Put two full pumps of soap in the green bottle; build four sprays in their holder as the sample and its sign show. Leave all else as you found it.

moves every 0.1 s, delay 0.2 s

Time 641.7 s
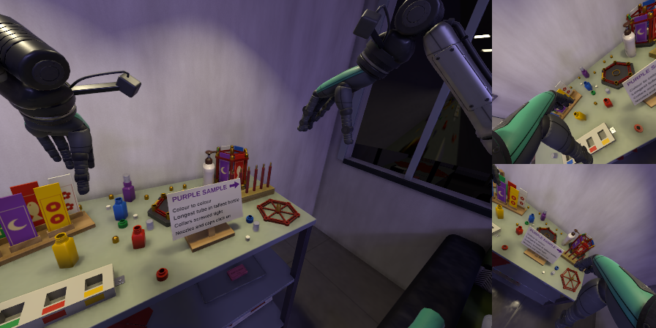C522 R540521357500600500445500583096t515488623i521606624m504606625r487607622l472604602e599534301 L423547337500600499555499416096t515512623i521394624m504394625r487393622l472396602e402534247 E466515

hold
E510508
E536527
E569552
E597573
E608582
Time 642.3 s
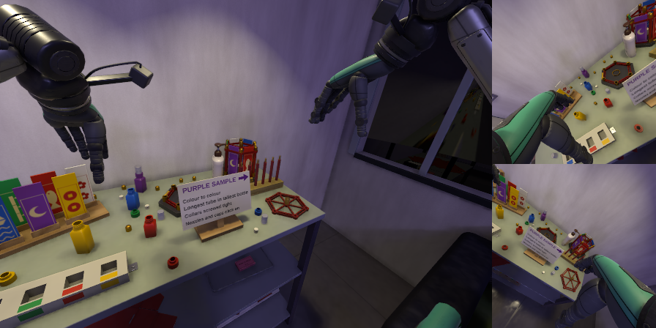C528 R555519351500600500455500589096t515488623i521606624m504606625r487607622l472604602e607531288 L436545345500600499545499411096t515512623i521394624m504394625r487393622l472396602e405532258 E473520

E598574
E569552
hold
hold
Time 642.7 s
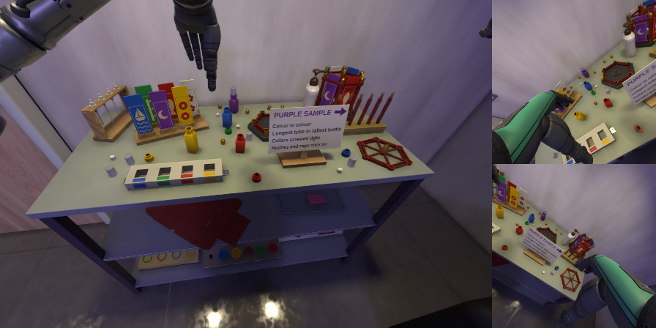C547 R600512319501600500495500600096t515488623i521606624m504606625r487607622l472604602e622524241 L489538362500600499505499400096t515512623i521394624m504394625r487393622l472396602e425524294 E497538

hold
hold
hold
hold
hold
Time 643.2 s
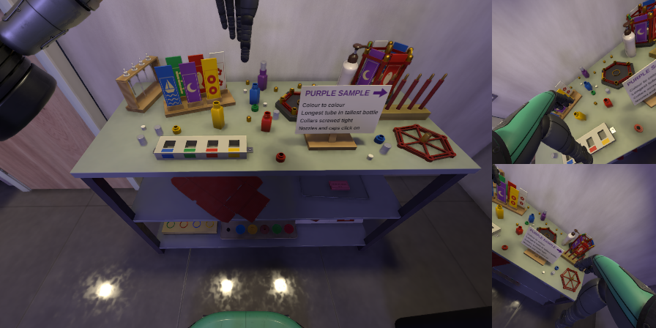C549 R605511314501600500500500600096t515488623i521606624m504606625r487607622l472604602e623523235 L496537362500600499500499400096t515512623i521394624m504394625r487393622l472396602e429524299 E500540

B502497500
B506492500
B511484501
L503501502 B516476501
B520468501
R504502502 B525461500
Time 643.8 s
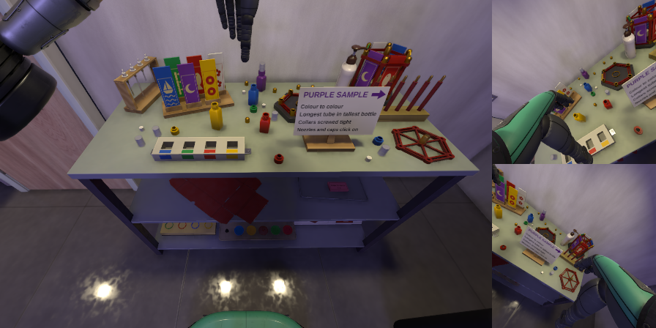C549 R605510314501600500500500600096t515488623i521606624m504606625r487607622l472604602e626523236 L496536362500600500500500400096t515512623i521394624m504394625r487393622l472396602e431524300 E500540

B529456501
B532451501
B535447502
B537444502
